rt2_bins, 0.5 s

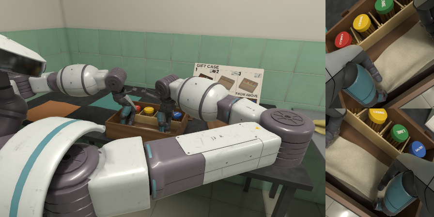R 641 -257 821, -41 -1 -91, 91 1 -41, 10, tips 21 36 153, 23 80 155, 9 54 93. L 655 -66 822, -41 6 -91, -90 14 42, 10, tips 21 -37 153, 23 -80 155, 9 -54 93. Base. Camera -124 -430 1334, 88 20 -43, 23 -97 3

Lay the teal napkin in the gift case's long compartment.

0 127 128 144 128 128 128 233 128 128 128 128 128 128 128 128 128 127 128 144 128 128 128 233 128 128 128 128 128 128 128 128 128 128 128 128
